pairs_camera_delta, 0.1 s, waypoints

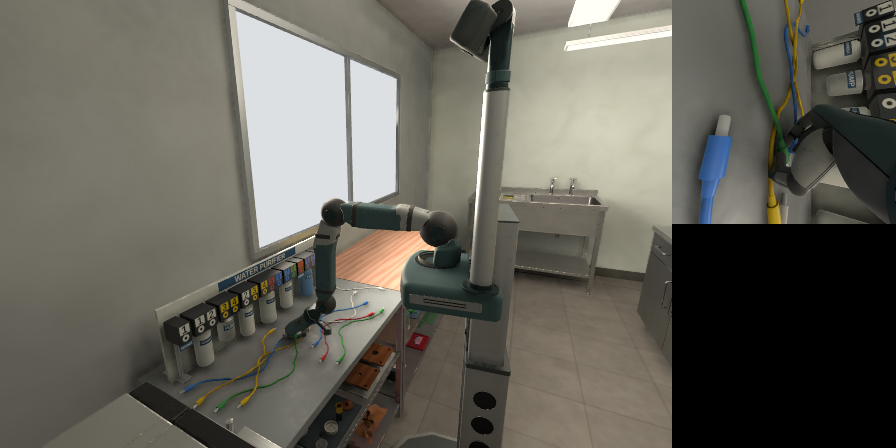R -168 466 1298, -13 69 71, -95 11 -28, 3, tips 19 33 106, 18 60 108, 7 43 72. Base. Camera 768, -4 -97 -25

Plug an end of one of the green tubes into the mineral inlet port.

position x=+0 y=+2 z=+0 rotation rx=-0.1 ry=+0.1 rz=+0.0 grip=-2 thumb thumb_x=-1 thumb_y=+3 thumb_z=-1 index index_x=+1 index_y=-4 index_z=-2 middle middle_x=+0 middle_y=+0 middle_z=+0
